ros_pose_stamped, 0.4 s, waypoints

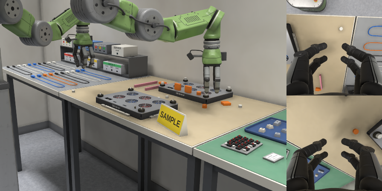R 632 -256 105, 4 -4 -100, 76 64 0, 34, tips 19 -25 147, 18 25 146, -18 25 146, -18 -25 147. L 451 351 134, 0 0 -100, 0 100 0, 34, tips 18 25 147, 18 -25 146, -18 -25 147, -18 25 146. Base. Camera -327 -936 382, 65 72 -26, 74 -67 1
right_pose: {position: {x: 0.6324, y: -0.2555, z: 0.1051}, orientation: {x: 0.421, y: 0.907, z: -0.011, w: 0.024}}
right_gripper: {position: 0.0338}
right_thumb: {thumb_x: 0.0186, thumb_y: -0.0250, thumb_z: 0.1466}
right_index: {index_x: 0.0184, index_y: 0.0248, index_z: 0.1464}
right_middle: {middle_x: -0.0184, middle_y: 0.0255, middle_z: 0.1465}
right_ring: {ring_x: -0.0184, ring_y: -0.0249, ring_z: 0.1466}
left_pose: {position: {x: 0.4513, y: 0.3506, z: 0.1341}, orientation: {x: 0.002, y: 1.000, z: 0.001, w: 0.000}}
left_gripper: {position: 0.0339}
left_thumb: {thumb_x: 0.0184, thumb_y: 0.0251, thumb_z: 0.1467}
left_index: {index_x: 0.0184, index_y: -0.0249, index_z: 0.1464}
left_middle: {middle_x: -0.0184, middle_y: -0.0254, middle_z: 0.1465}
left_ring: {ring_x: -0.0184, ring_y: 0.0254, ring_z: 0.1464}
base: {forward: 0.0000, left: 0.0000, turn_left: 0.000}

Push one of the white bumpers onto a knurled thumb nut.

right_pose: {position: {x: 0.6328, y: -0.2559, z: 0.1045}, orientation: {x: 0.421, y: 0.907, z: -0.011, w: 0.023}}
right_gripper: {position: 0.0337}
right_index: {index_x: 0.0184, index_y: 0.0247, index_z: 0.1464}
right_middle: {middle_x: -0.0184, middle_y: 0.0251, middle_z: 0.1465}
right_ring: {ring_x: -0.0184, ring_y: -0.0248, ring_z: 0.1466}
left_pose: {position: {x: 0.4517, y: 0.3503, z: 0.1341}, orientation: {x: 0.002, y: 1.000, z: 0.001, w: 0.000}}
left_thumb: {thumb_x: 0.0187, thumb_y: 0.0255, thumb_z: 0.1465}
left_middle: {middle_x: -0.0184, middle_y: -0.0253, middle_z: 0.1466}
left_ring: {ring_x: -0.0184, ring_y: 0.0258, ring_z: 0.1465}
base: {forward: 0.0864, left: -0.0136, turn_left: -0.010}
